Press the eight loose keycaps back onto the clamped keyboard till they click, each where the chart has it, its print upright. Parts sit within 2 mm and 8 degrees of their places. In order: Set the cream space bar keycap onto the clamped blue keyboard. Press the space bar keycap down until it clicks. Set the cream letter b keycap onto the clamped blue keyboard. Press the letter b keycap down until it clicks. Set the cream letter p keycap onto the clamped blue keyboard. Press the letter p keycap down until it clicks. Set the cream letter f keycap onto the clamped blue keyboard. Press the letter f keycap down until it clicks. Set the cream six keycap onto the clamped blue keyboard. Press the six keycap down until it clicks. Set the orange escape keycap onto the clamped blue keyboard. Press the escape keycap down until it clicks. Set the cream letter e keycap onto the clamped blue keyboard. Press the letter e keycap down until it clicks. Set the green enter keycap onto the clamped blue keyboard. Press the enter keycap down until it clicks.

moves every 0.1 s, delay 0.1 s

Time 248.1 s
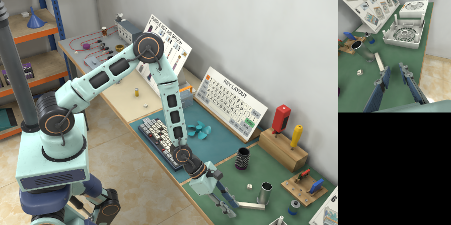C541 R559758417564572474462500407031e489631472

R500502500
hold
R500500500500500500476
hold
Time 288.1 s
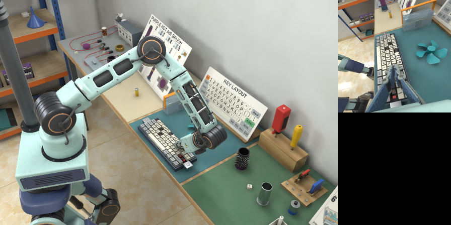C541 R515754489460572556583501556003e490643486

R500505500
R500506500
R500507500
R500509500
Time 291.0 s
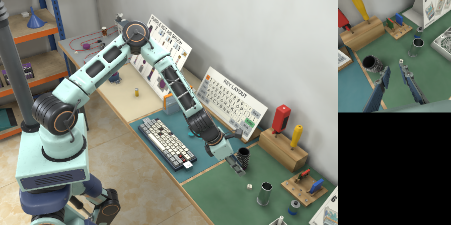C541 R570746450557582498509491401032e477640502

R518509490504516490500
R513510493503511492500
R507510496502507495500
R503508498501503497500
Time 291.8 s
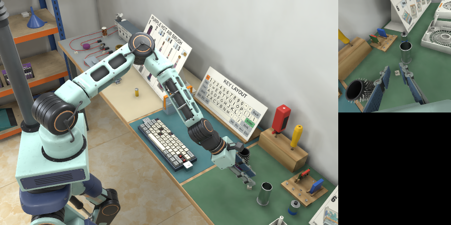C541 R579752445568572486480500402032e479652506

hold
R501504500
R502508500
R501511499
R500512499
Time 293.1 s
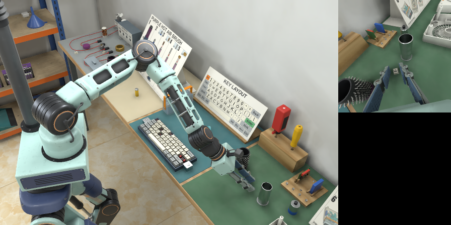C541 R579760444568572486480500402032e481659506

hold
hold
hold
hold
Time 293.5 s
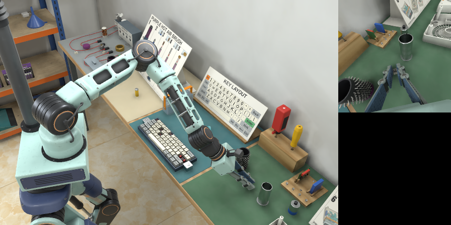C541 R580760444568572486480500402015e481659506

hold
hold
R500497500
R500492500e497496502
R500484500
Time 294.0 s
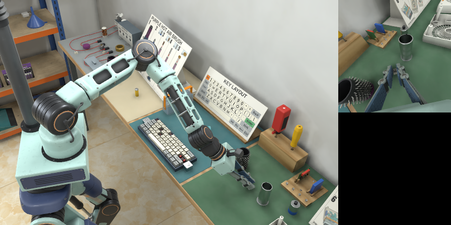C541 R579759444568572486480500402014e481659506

R499475500
R497465498
R495457496
R491453494e485456492
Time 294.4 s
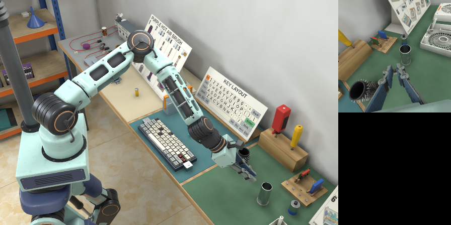C541 R579746444568572486480500402014e479649505

R486453491
R483462488
R482474487
R487490491
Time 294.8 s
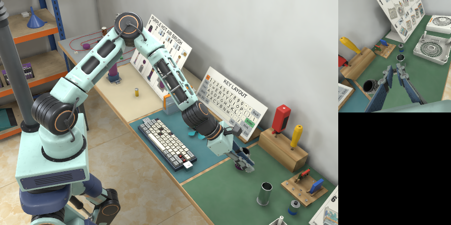C541 R572728440568572486480500402014e472631501

R491500494499501500500
hold
R499501499
hold
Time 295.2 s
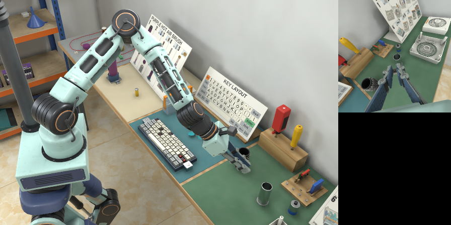C541 R569727437568572485479500402014e470629501

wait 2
B500502501
B499504502
R500500500 B498507503
B497510505
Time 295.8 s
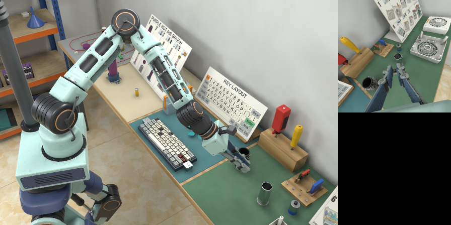C541 R569727439568572486480500402014e470629502

B496514507
B496517508
B495519509
B494521510
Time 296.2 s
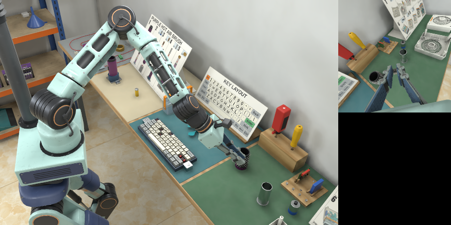C541 R566727448568572487482500402014e466629508

B494524512
B493527513
B493529514
B492531515
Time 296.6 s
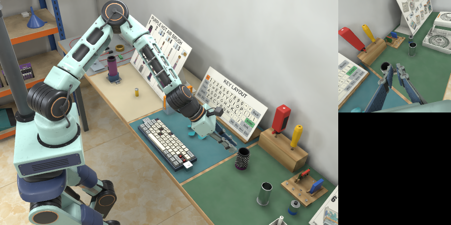C541 R560727464569572489485500401014e459629520

B491532516
B490534517
B491535517
B491537517
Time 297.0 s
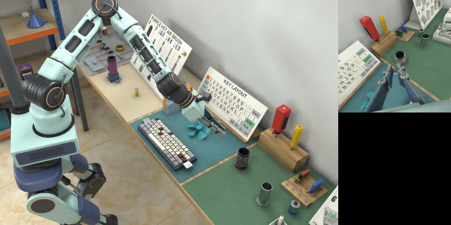C541 R552727484569572493490500400014e448629535

B490537518
B489538519
B489539519
B489540519
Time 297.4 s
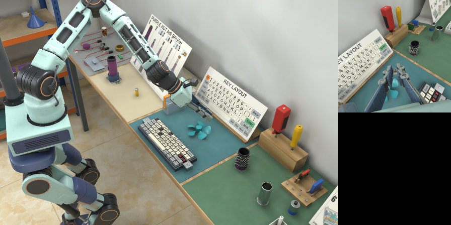C541 R541727507570572497496500400014e435629551

B490539519
B490539519
B490538519
B490538518
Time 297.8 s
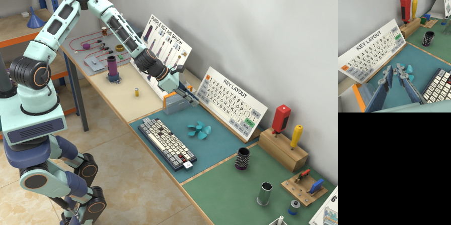C541 R529727531570572501502499400014e420629569

B490537518
B490536517
B490534517
B491533516
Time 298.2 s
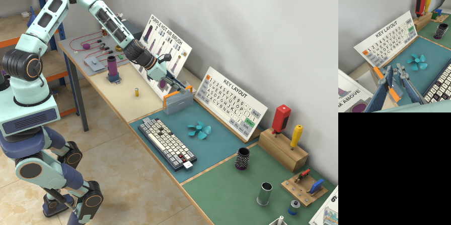C541 R516727551570572504507499400014e405629584

B492531515
B493529514
B493527514
B493525512
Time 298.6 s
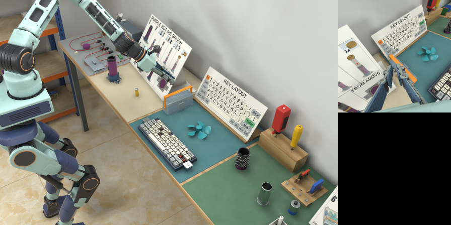C541 R504727568569572508512499401014e391629596

B494523511
B495520509
B496517508
B496514507
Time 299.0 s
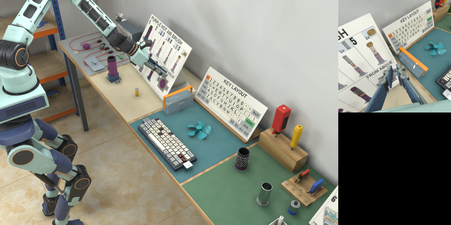C541 R495727580569572510515499401014e381629604

B497511506
B498508504
B499505502
hold
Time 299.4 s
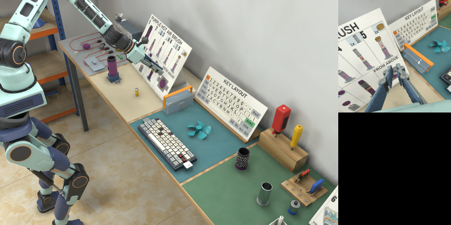C541 R491727585569572511516499401014e376629608

hold
hold
hold
hold
R500497499
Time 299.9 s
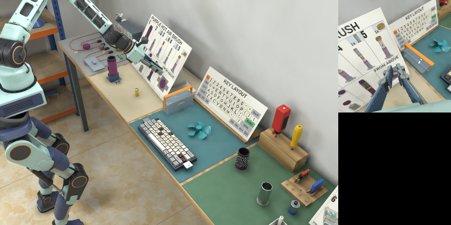C541 R491727586569572511516500401014e376629609

R500493497500501500500
R500489489500505500500
R500488479500509500500
R501491467500514500500
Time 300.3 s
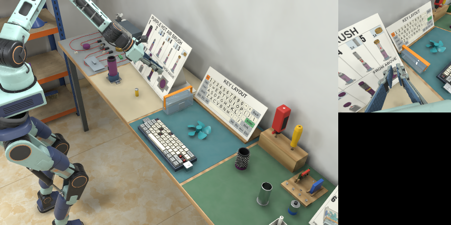C541 R491724582569572508511500401014e375626607

R501495457500519501500
R501498450500522501500
R501500446500524500500
R502502447500523500500
